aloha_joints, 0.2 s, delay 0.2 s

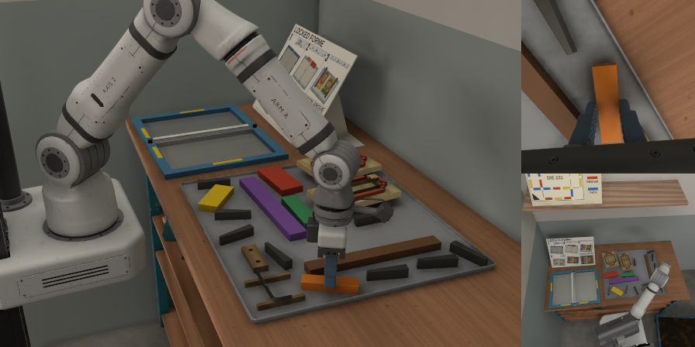R joints 44 35 102 0 43 -14, 445 -376 31, 0 0 -100, -51 -86 0, 26. Torso joints 447. Base. Camera -35 -1199 692, 35 83 -43, 92 -39 -1
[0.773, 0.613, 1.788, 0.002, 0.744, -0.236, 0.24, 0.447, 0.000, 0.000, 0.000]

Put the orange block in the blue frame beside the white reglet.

[0.759, 0.534, 1.785, 0.002, 0.826, -0.178, 0.18, 0.447, 0.000, 0.000, 0.000]
